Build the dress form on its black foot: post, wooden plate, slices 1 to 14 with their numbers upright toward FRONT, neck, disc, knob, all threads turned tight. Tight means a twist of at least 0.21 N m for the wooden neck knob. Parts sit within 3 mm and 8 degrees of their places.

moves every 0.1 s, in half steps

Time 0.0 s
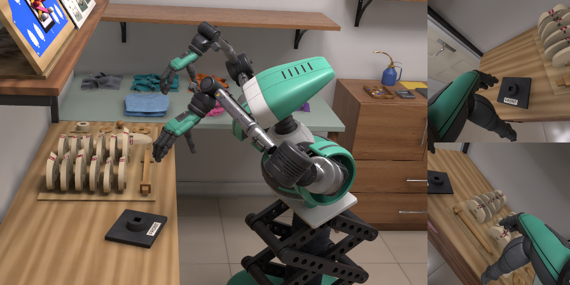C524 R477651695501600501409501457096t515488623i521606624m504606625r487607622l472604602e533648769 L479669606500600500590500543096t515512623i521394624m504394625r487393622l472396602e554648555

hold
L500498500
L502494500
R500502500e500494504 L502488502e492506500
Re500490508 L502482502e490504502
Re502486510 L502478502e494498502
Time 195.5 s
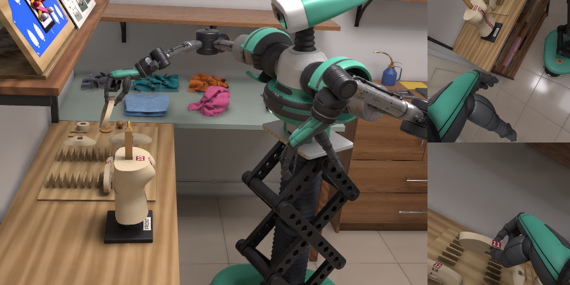C524 R420659680464590475408461492005t515532624i517559626m507545563r490543556l478542551e499626771 L563636525531594486586466463096t515512623i521394624m504394625r487393622l472396602e634614555

R559462409499500542500
R559462409497500542500
R559466409497500542500
R559466409497500542500e455532427
R559468407497498542500e457532415
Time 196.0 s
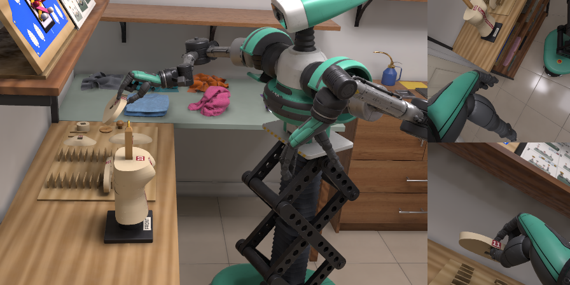C524 R434649657435571473428431494005t515532624i517559626m507545563r490543556l478542551e489633757 L563636525532594486586466463096t515512623i521394624m504394625r487393622l472396602e634614555

R559468405497498542500e461532407
R559472403497498542500e467536400
R559472403497498542500t503515495i501486495e473532396
R559472403495496542500e481530394
R559472403495496542500e487522394
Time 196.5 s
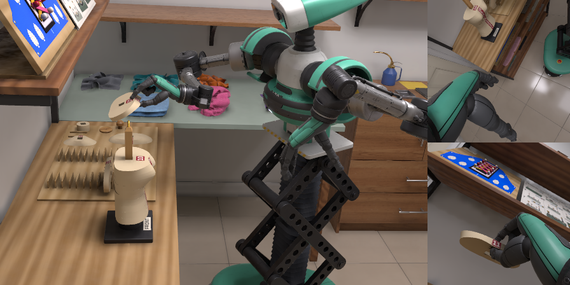C524 R447640633414542470457410495004t516532624i516559626m507545563r490543556l478542551e481641733 L563636525532594486586466463096t515512623i521394624m504394625r487393622l472396602e634614555

R557476401495496542500e493516392
R555478399495496542500e501510390
R547480395495496540500e509508392
R529492392494496534500e517506394
R509504392496494526500e523506400
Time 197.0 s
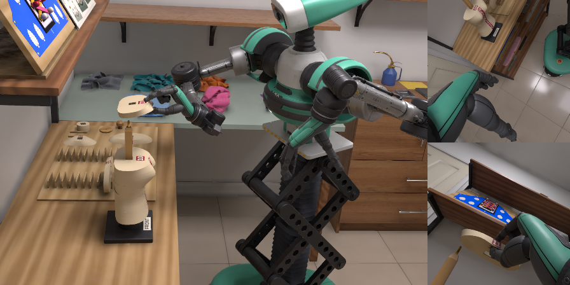C524 R459634607406510466490400498004t517533624i516559626m507545563r490543556l478542551e482644705 L563636525531594486586466463096t515512623i521394624m504394625r487393622l472396602e634614555

R499508410496494518500e525504420
R495506436498496512500t501514496e521502444
R498504468
R498502490
hold
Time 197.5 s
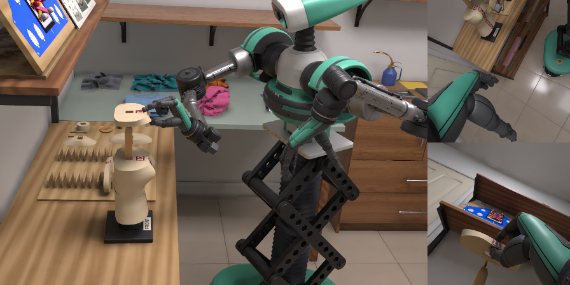C524 R459635593407500464500400500005t517532624i516559626m507545563r490543556l478542551e486645692 L563636524532594487586466463096t515512623i521394624m504394625r487393622l472396602e634614555

hold
hold
R500500500t500514496
hold
R500508502504502504500
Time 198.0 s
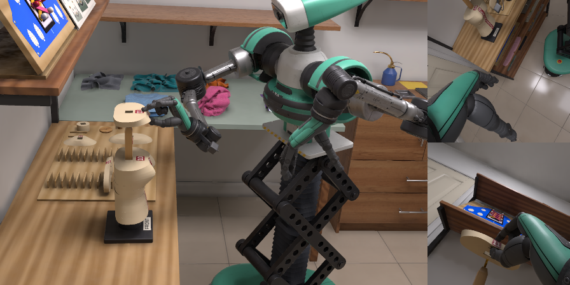C524 R459635593407500463500400500005t516532624i516559626m507545563r490543556l478542551e486645693 L563636524532594487586466463096t515512623i521394624m504394625r487393622l472396602e634614556

R500516502508504508500
R498526502510506510500
R500530500508504508500
R500536500
R500536500
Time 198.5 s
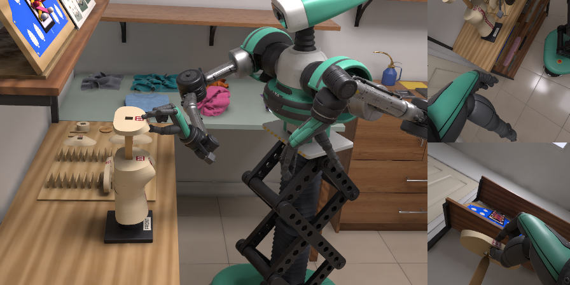C524 R458642593406497466506400493005t516532624i516559626m507545563r490543556l478542551e487647692 L563636524532594487586466463096t515512623i521394624m504394625r487393622l472396602e634614556

R500536500
R500534500t500511497i502489496
R502522500t500504499i501496499
Rt500499500i500501500
Rt500499500
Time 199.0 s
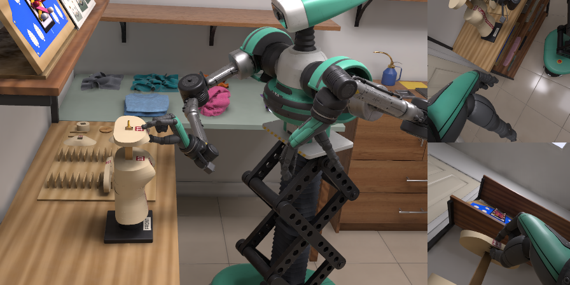C524 R459648593406497466506400493006t516531625i516560626m507545563r490543556l478542551e489650692 L563636524532594487586466463096t515512623i521394624m504394625r487393622l472396602e634614556

Rt500498500i499502500
Rt500498500i499502500
Rt500495500i499507500m500500502r500499501l500499501
Rt500493500i500508500r500499502l500500503
Rm499499507r500498506l500499504
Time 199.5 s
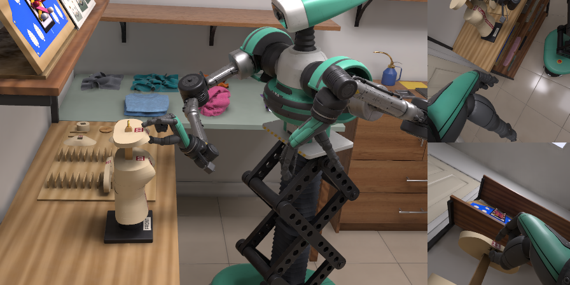C524 R459648593406497466506400493015t516526625i515567626m507545564r490542557l478542552e489650692 L563636524532594487586466463096t515512623i521394624m504394625r487393622l472396602e634614556

Rm499499504r500499504l501498506
Rm500499507
Rm500500505r500500502l501499502
R500502500m500500505l500500502
R500516500494498494500r500500502e502504494
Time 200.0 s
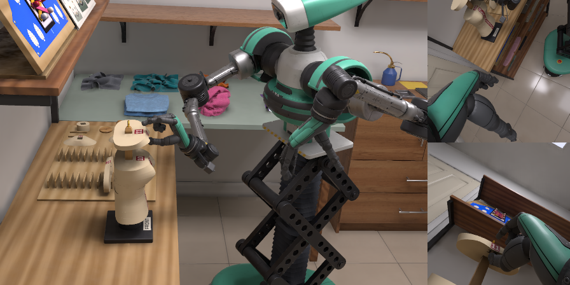C524 R458648593406497466506400493020t515522625i515570626m506543573r490541562l478540558e489650692 L563636524532594487586466463096t515512623i521394624m504394625r487393622l472396602e634614556

R500534502490496490500r500500502e508514492
R502546502490496492500r500500502
R504546500494496494500r500500502l501499501
R514536502r500500502
R520524502
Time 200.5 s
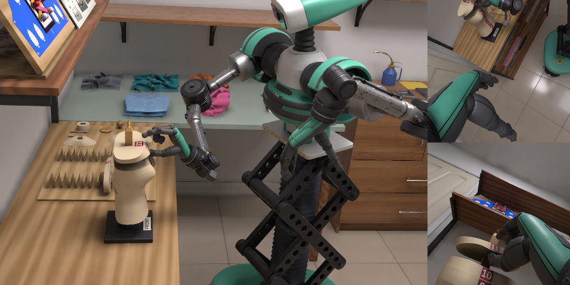C524 R460658593407500463500400500020t515522625i515570626m506543574r490541565l479539560e492655690 L563636524531594487586466463096t515512623i521394624m504394625r487393622l472396602e634614555

R526518504
R528518504
R530518504
R530516504498500500500t500501500e518526502
R520510502t500502500e514522504
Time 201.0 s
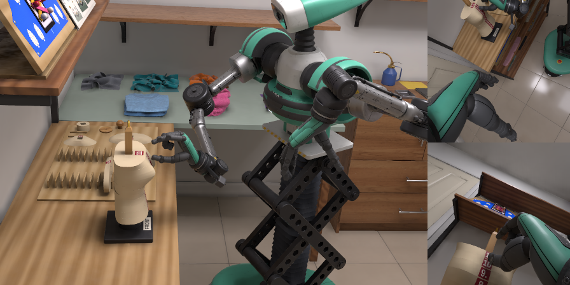C524 R467663594407500463500400500019t515522625i515570626m506543574r490541566l479539560e495659690 L563636524531594487586466463096t515512623i521394624m504394625r487393622l472396602e634614555

hold
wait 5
R500498500
hold
hold
R510484518
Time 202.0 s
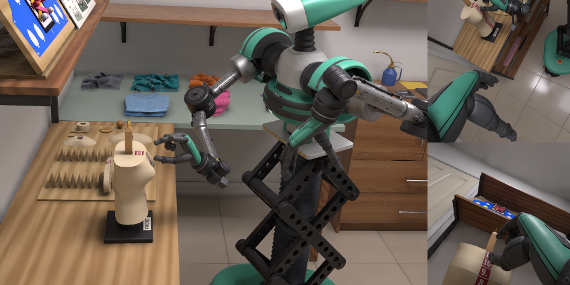C524 R468663594407500463500400500018t516524625i515570626m506543574r490541566l479539560e495660690 L563636524532594487586466463096t515512623i521394624m504394625r487393622l472396602e634614555

R521472538t500499500e485502538
R521470562502502492500
R515480576504504482500
R503496582504504470500
R491510578506504464500
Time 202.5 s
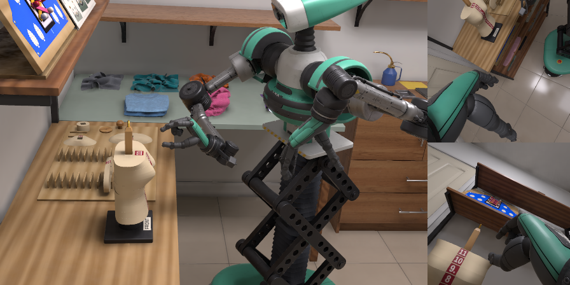C524 R471659610407515465485401498018t516523625i515570626m506543574r490541566l479539560e491661704 L563636525531594487586466463096t515512623i521394624m504394625r487393622l472396602e634614555

R483520574505506460500e489502572
R479520572505506460500e491498570
R475522570505504460500e493496570
R471524566505504460500e497494570
R465526562505504460500e499490568
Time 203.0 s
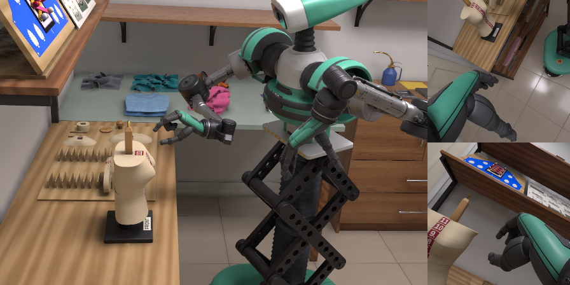C524 R465666628417547470452413494018t516523625i515570626m506543574r490541566l479539560e489660723 L563636525531594487586466463096t515512623i521394624m504394625r487393622l472396602e634614555

R459526557503504460500e499484566
R455530553503502460500
R451530549503502458500
R445532545503502458500
R441534541503500458500
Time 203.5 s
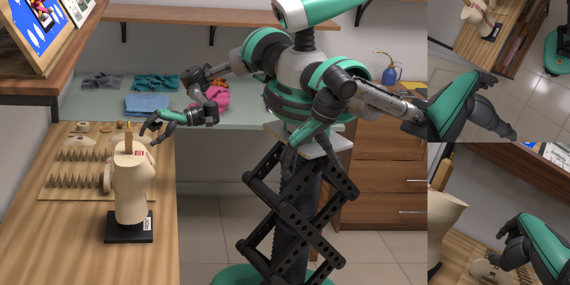C524 R454675640439574473424435493019t516523625i515570626m506543574r490541566l479539560e489656738 L563636525531594487586466463096t515512623i521394624m504394625r487393622l472396602e634614555

R434536535503500460500
R430536531501500460500e498468536
R428538529501500458500e496468528
R426538529501500458500e496472522
R426540527501498458500e496478514
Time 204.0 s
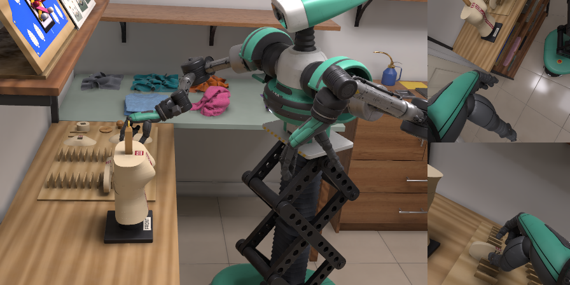C524 R438685648469591475406466492019t516523625i515570626m506543574r490541566l479539560e489649747 L563636525531594487586466463096t515512623i521394624m504394625r487393622l472396602e634614555

R426540527499498458500
R426538527499500460500
R430536525499500462500
R446528519500500470500
R462520513500500478500
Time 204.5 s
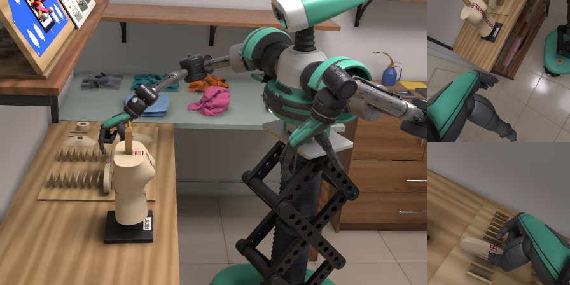C524 R423694654499597474400496492019t516523625i515570626m506543574r490541566l479539560e487646745 L563636525532594486586466463096t515512623i521394624m504394625r487393622l472396602e634614556

R480512508500500488500
hold
hold
hold
R500522500
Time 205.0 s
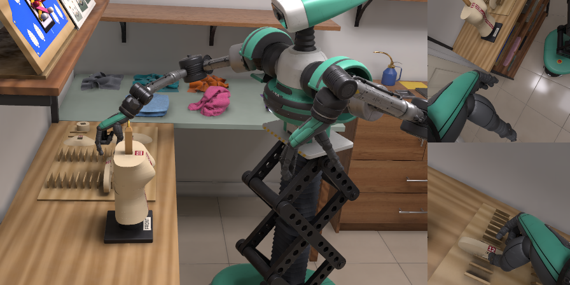C524 R421695655502596474400500492019t516523625i515570626m506543574r490541566l479539560e486646744 L563636525531594487586466463096t515512623i521394624m504394625r487393622l472396602e634614555

R500544500
R500556500
R500548502
R500528502
hold
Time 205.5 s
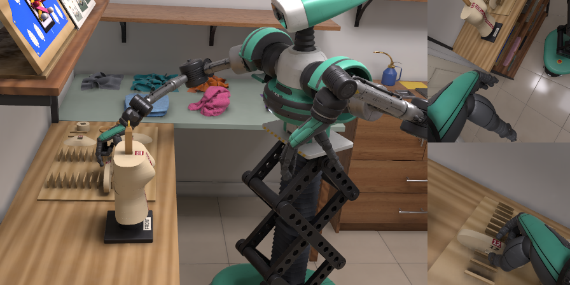C524 R421706655502597474400500492019t516523625i515570626m506543574r490541566l479539560e488650743 L563636525532594487586466463096t515512623i521394624m504394625r487393622l472396602e634614555

hold
Rt500503500i500495500
Rt500506500i500493500
Ri500493500
R500500500t499505500i500492500
Rt499505500i500492500
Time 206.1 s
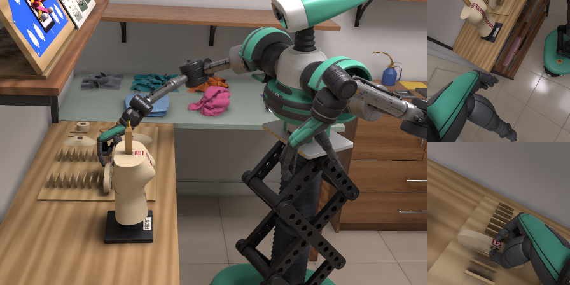C524 R421706655502597474400500492009t515529625i515562626m506543574r490541566l479539560e488650743 L563636525532594487586466463096t515512623i521394624m504394625r487393622l472396602e634614555

Rt500505500i501492500
Rt500501500i501495499
Rt501506498i502491497m500500499r500500499l500500499
Rt501512496i502486494m500500497r500500497l500500497
Rt501517495i502484494l501500497
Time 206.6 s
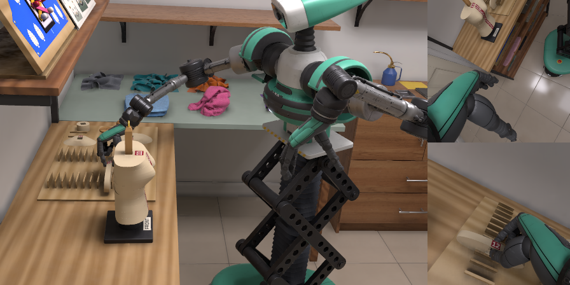C524 R421706655502597474400500492005t515530625i516557626m506544573r490541565l479539559e488650743 L563636525532594487586466463096t515512623i521394624m504394625r487393622l472396602e634614555

Rm500500497r500500497
Ri503486495m500500497r500500497l501501497
Ri503485494m500500497
Rt502515495m500500497r500500497l500500498
Rm500500497r500500497l500500498
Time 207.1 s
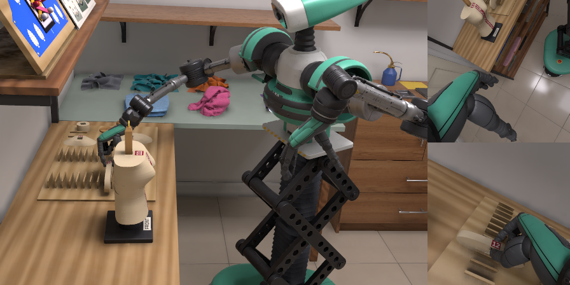C524 R421706655502597474400500492005t515531625i517558626m506544568r490540560l479540555e488650743 L563636525532594487586466463096t515512623i521394624m504394625r487393622l472396602e634614555

hold
R500486500m500500497r500501498l500501498
R500462500e492482504
R502434498500500502500e490472508
R508416496500498504500m500501498r499501499l500501499
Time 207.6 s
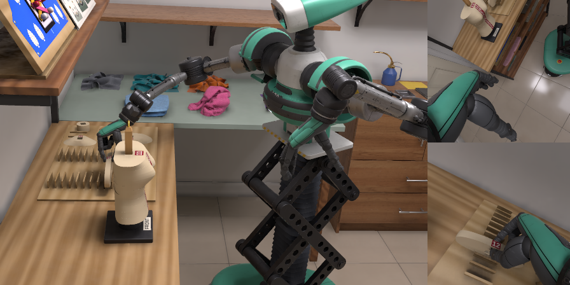C524 R421700655501597474400499492005t515531624i517557626m506544565r490541557l479540552e487647744 L563636525532594487586466463096t515512623i521394624m504394625r487393622l472396602e634614555

R514406496500500508500
R518404492500500510500
R526404488500500514500r500501499l500501499
R534402482502500520500
R546404475500500528500
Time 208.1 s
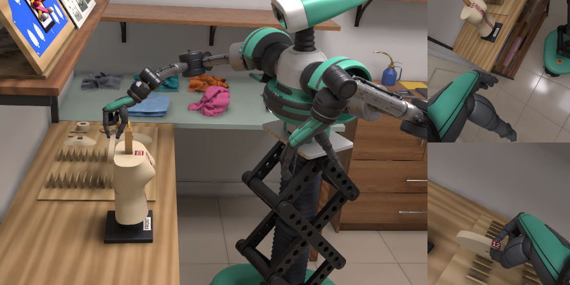C524 R426676652491596474401488492005t515531624i517557626m506545563r490542556l478542551e485641746 L563636525532594487586466463096t515512623i521394624m504394625r487393622l472396602e634614555

R558412471500500536500e494484496
R566426467501500540500e494490490
R566440465501502542500e492498480
R564452463499502540500
R560460463499500540500
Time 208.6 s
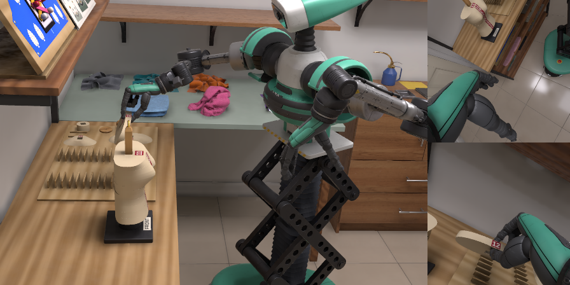C524 R439658644459588475410456493005t515531624i517557626m506545563r490543556l478542551e484640743 L563636525532594487586466463096t515512623i521394624m504394625r487393622l472396602e634614555

R555462461499500540500
R549464459499500542500
R545464457499500542500
R539466455497498542500e491508450
R535468456497498540500e491502450
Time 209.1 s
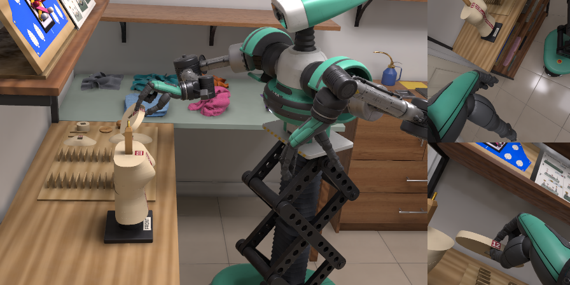C524 R451648634431568473431428493005t515531624i517557626m506545563r490543556l478542551e482643731 L563636525532594486586466463096t515512623i521394624m504394625r487393622l472396602e634614555

R529468454497498540500e493500448
R525468452497498542500t503515496e495500448
R521472450495496542500e497500450
R517474450495496542500
R513474450495496540500
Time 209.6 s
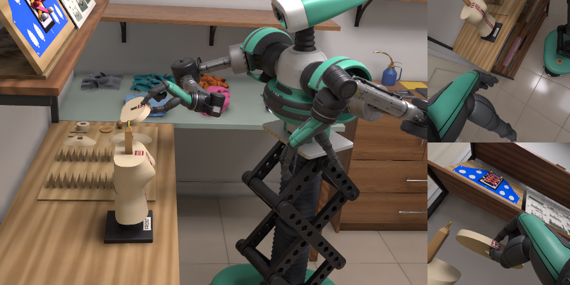C524 R456640621413539469461408495005t516531624i517557626m506545563r490543556l478542551e481643719 L563636525532594486586466463096t515512623i521394624m504394625r487393622l472396602e634614555

R509474446495496540500
R507476438495496540500
R505486422494496536500e507496428
R501498404494496530500e517498412
R497506404494496522500e523502414
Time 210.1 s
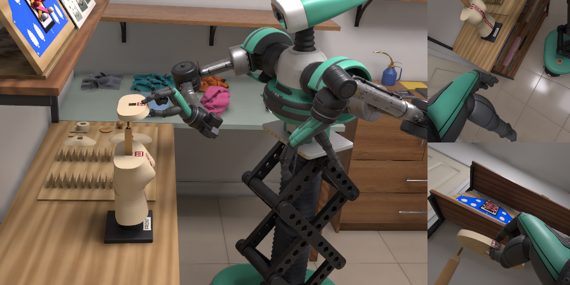C524 R457634603406508465492400499005t517531625i517557626m506545563r490543556l478542551e482643702 L563636525532594486586466463096t515512623i521394624m504394625r487393622l472396602e634614555

R497508422496496516500e523504432
R499508454
R500502482500498504500
hold
hold
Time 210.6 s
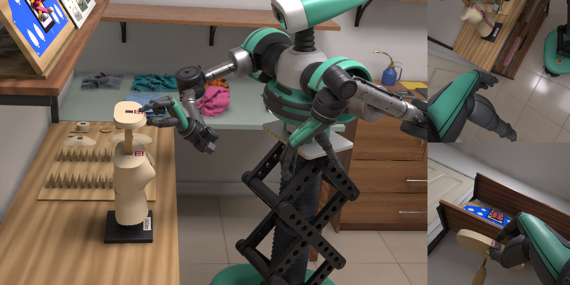C524 R457635592407499464501400500005t517531625i517557626m506545563r490543556l478542551e486643692 L563636524531594486586466463096t515512623i521394624m504394625r487393622l472396602e634614555

hold
hold
hold
Ri501486495
hold
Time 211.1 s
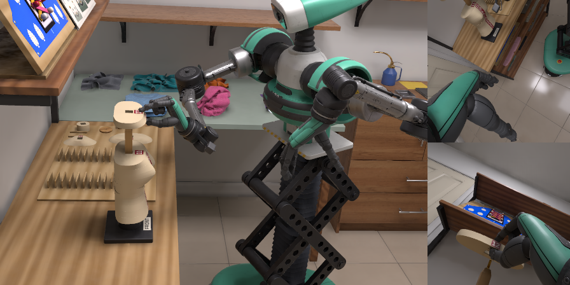C524 R457635592407500463500400500005t517531625i516557626m506545563r490543556l478542551e486643692 L563636524531594487586466463096t515512623i521394624m504394625r487393622l472396602e634614555

hold
hold
hold
hold
hold
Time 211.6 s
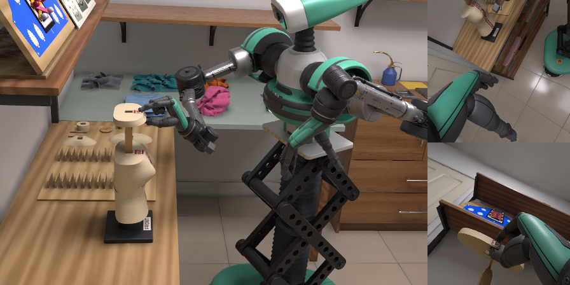C524 R457635592407500463500400500005t517531624i516558626m506545563r490543556l478542551e486643692 L563636524532594487586466463096t515512623i521394624m504394625r487393622l472396602e634614555

Rt500515495
hold
hold
hold
hold
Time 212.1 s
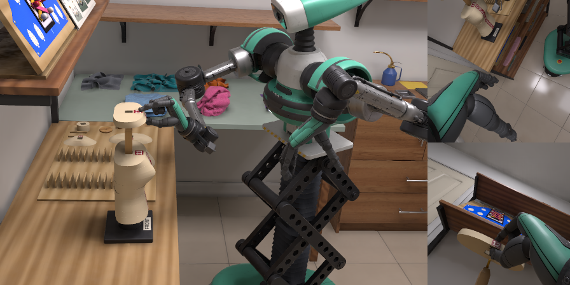C524 R457635592407500463500400500005t516532624i516558626m506545563r490543556l478542551e486643692 L563636524532594487586466463096t515512623i521394624m504394625r487393622l472396602e634614555

hold
R500506498504502502500
R500516496510502504500
R500526496510502506500
R498532498508502504500
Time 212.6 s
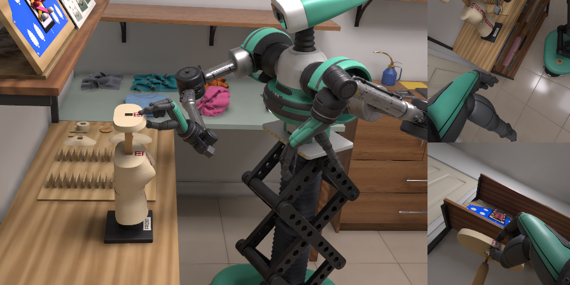C524 R456638592407499464502400495005t516532624i516558626m506545563r490543556l478542551e486644692 L563636524531594487586466463096t515512623i521394624m504394625r487393622l472396602e634614555

R500536498
R500536500
R500534500
R500530500t500511497i502488496
R502520500t500504499i500496499
